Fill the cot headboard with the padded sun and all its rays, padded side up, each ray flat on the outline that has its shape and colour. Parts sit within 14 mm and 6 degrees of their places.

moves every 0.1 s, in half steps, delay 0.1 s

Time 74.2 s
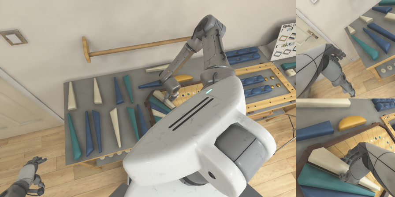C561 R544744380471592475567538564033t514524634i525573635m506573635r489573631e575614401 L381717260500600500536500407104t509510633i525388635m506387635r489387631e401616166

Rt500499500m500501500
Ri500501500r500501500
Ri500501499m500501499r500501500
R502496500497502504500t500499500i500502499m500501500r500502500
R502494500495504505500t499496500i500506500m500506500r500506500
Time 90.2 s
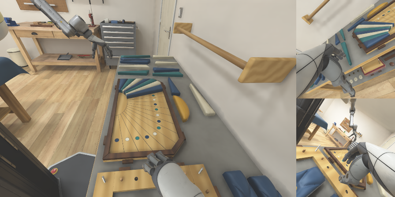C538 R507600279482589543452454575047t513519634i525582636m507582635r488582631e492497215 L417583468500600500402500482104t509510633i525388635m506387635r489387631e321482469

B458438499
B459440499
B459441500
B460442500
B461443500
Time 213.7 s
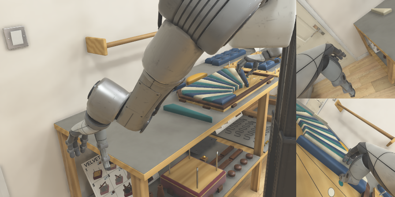C522 R638637662456589513411455507040t514523634i525579635m506579635r489580631e658556591 L454610412500600500578500437104t509510633i525388635m506387635r489387631e518508341

R495500503
R492500504
R491498505
R493498505
hold
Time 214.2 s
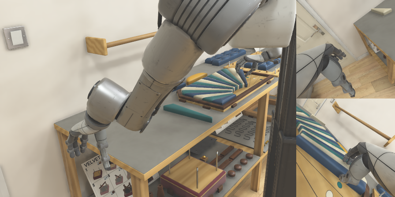C522 R636637663452587514413451508042t514522634i525580635m506580635r489580631e655557594 L454610412500600500578500437104t509510633i525388635m506387635r489387631e518508341

hold
hold
R503484500
R502466497500498500500
R491454480498494499500e554476451
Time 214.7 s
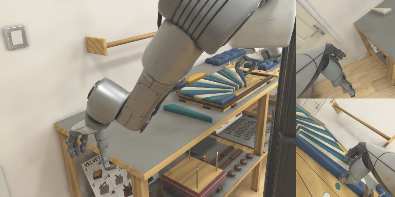C522 R636634664453587514413452508042t514521634i525580635m506580635r489580631e656556593 L454610413500600500578500437104t509510633i525388635m506387635r489387631e518508341

R469452458498490496500t500499500i500501500m500501500r500501500e568472434
R443466430498484493500e565474424
R421482410499478492500m500501500r500502500e553478430
R407494398497474490500e539480444
R405500397499474489500t500499500i500501500m500501500e529478460
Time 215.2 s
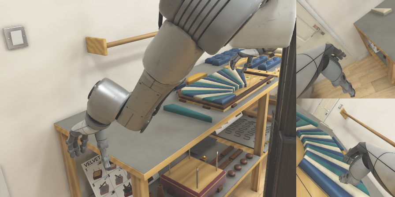C522 R623626648458591506409458496044t514521634i525581635m506581635r488581631e671550577 L455610412500600500578500437104t509510633i525388635m506387635r489387631e518508341

R405502397499474489500e524478473
R405502397499474489500e518478486
R405502397499472489500e512478501
R405500397501472488500m500501500e504480514
R404502396501472488500e499482527
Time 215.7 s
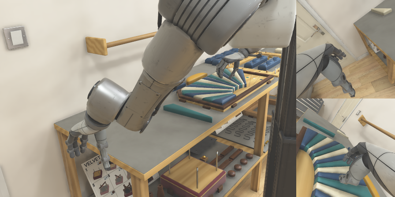C522 R598627620469595497408469474045t514520634i525582635m506582635r488582631e677543571 L454610412500600500578500437104t509510633i525388635m506387635r489387631e518508341

R405502397501474488500e491486541
R405502397501474488500
R405502397504474488500
R405502397504474488500e458536541
R405500397503474490500e449564523
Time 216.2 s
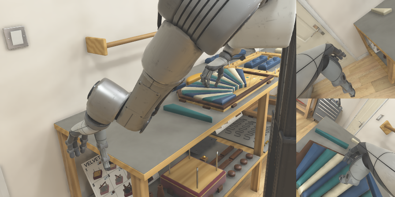C522 R573629593483598494414482452046t514520634i525582635m506582635r488582631e673541582 L454610412500600500578500437104t509510633i525388635m506387635r489387631e518508341

R405500397505474491500e437586509
R407502398507474491500e423598503
R409502400507474491500e412602499
R412500402506476489500e400598497
R425500415506478492500e403582497
